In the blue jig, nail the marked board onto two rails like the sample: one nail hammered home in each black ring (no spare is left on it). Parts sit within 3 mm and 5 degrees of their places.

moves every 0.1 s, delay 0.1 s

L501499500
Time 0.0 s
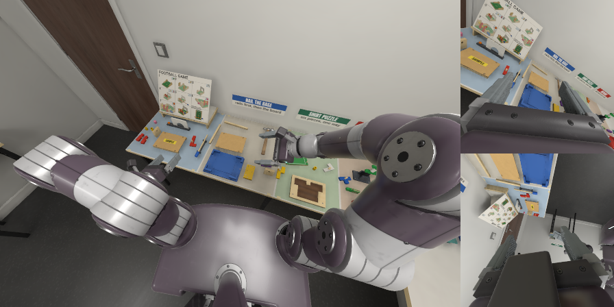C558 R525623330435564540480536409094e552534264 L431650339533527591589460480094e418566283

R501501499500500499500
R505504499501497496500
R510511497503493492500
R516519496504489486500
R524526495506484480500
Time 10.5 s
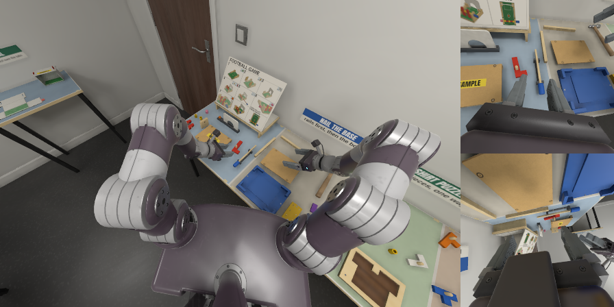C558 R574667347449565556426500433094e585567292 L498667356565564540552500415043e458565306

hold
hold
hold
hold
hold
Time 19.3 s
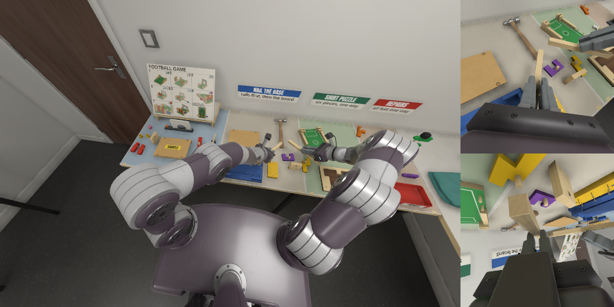C558 R597675365450564558424500435013e597584302 L553675361556564552567500426013e485589296

hold
hold
hold
hold
hold
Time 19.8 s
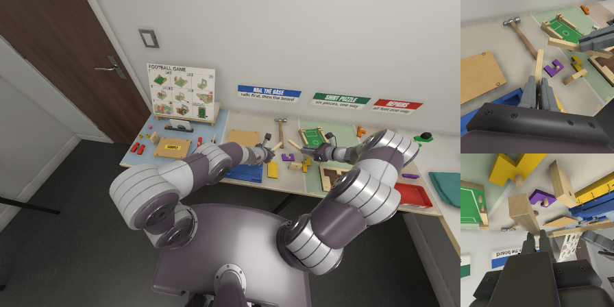C558 R597675365450564558424500435013e597584301 L552675361556564552567500426013e484589296

R483500500500494500500 L499500494500507500500
R467501500500489499500 L499501487501515501500
R460501500500487499500 L498502483500519501500
R461501500500486499500 L498502482499519500500
R461502500499486500500 L499502481499519500500
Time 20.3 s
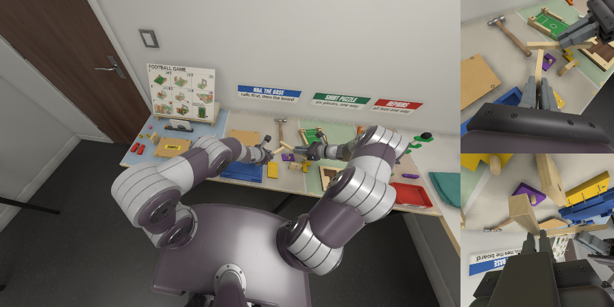C558 R583676366441565548437501422013e591583306 L552676355567565537548501412013e485584301

R462502500499486500500 L499502482500519501500
R462502500500487500500 L498502482500519501500
R461502500500487500500 L498501483500519500500
R462502500500486499500 L498502482500519500500
R463501500500486499500 L497502482500519501500
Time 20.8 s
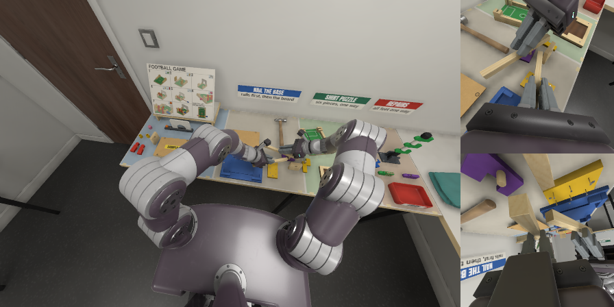C558 R563677366432566531458500409013e582584312 L552678345574566512516501401013e485582307

R462502500500487500500 L497502482500519501500
R462502500500488500500 L494502483499518501500
R462503501500490500500 L487503486499516501500
R462504501500492499500 L478504489500513500500
R462505502500494499500 L467505493500508500500
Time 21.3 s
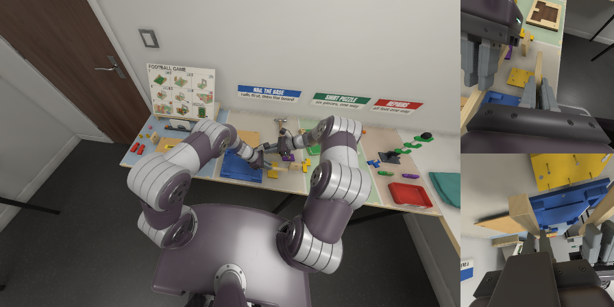C558 R543680367427567516478500402013e571586318 L546680338574567489485500401013e483583312

R462505503500497500500 L458506497500504500500
R462506503500498500500 L450507499
R462507503 L447508501
R462507504 L446508501
R464507504 L449508501500500501500
